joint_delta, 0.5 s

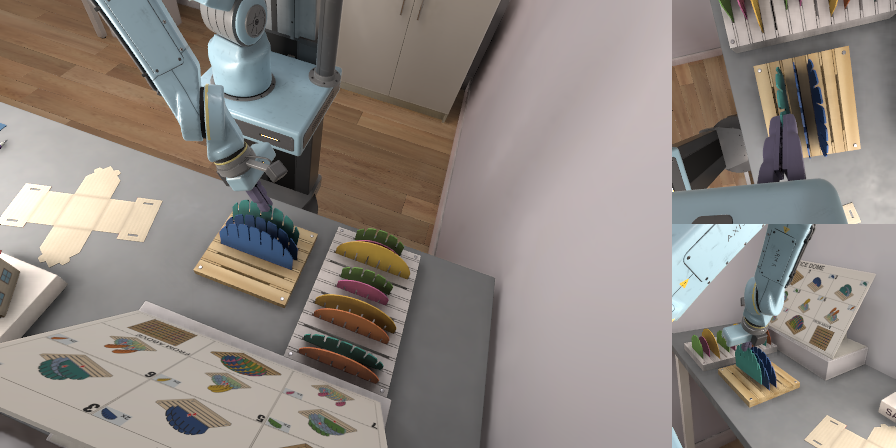R joints 14 41 46 130 -18 5 125, 427 241 909, 6 50 -86, 100 0 6, 1. Torso joints 532. Camera 779 448 1447, -56 -10 -82, -33 94 11

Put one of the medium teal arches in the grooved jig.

R488508485500502486501499
